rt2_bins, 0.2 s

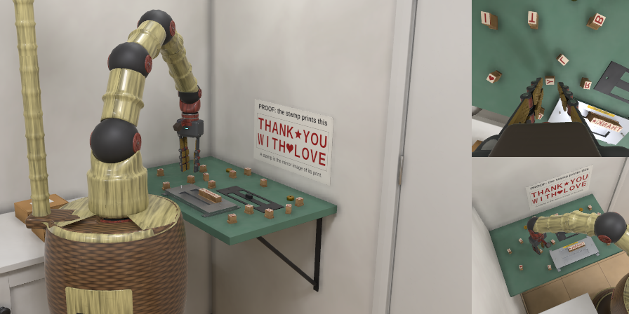R 685 -100 67, -1 0 -100, -40 -92 0, 34. Camera -1448 -416 723, 96 7 -28, 7 -100 1

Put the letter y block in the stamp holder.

0 128 127 122 127 128 127 189
